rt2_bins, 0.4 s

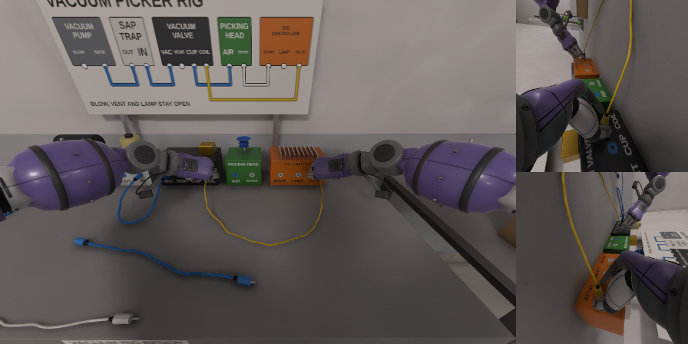R 733 -196 52, 77 -1 -64, 1 100 0, 17, tips 14 24 124, 15 71 125, 6 42 70, -10 41 62. L 731 168 52, 76 1 -65, -1 100 0, 18, tips 15 -24 124, 15 -70 125, 7 -44 70, -10 -40 63. Base. Head 0 31. Camera 215 0 378, 86 0 -52, 0 -100 0

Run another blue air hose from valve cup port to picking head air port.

0 119 124 148 128 128 119 208 128 128 128 128 128 128 128 129 129 128 128 129 119 131 148 128 128 137 205 128 128 129 128 128 128 128 128 129 128 128 129 128 128 128 128 128
